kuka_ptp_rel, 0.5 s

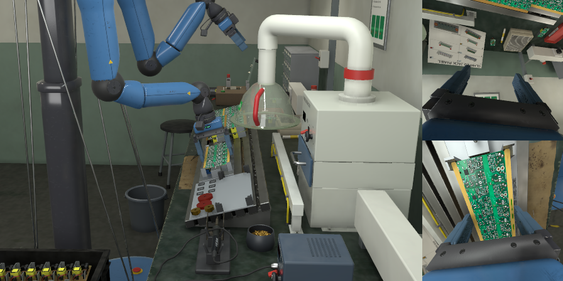R joints -35 -3 90 -9 -75 -53, 412 -25 83, 27 -1 -96, -96 1 -27, 90. L joints 14 6 139 0 -103 -14, 502 323 428, 64 16 -75, -6 98 16, 94. Torso joints 803. Base. Camera 452 -1659 608, -3 96 -28, 100 4 0

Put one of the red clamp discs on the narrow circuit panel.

R: PTP_REL {A1 -0.02, A2 -0.44, A3 2.26, A4 0.49, A5 -2.08, A6 -0.34}
R: GRIP(94.0)
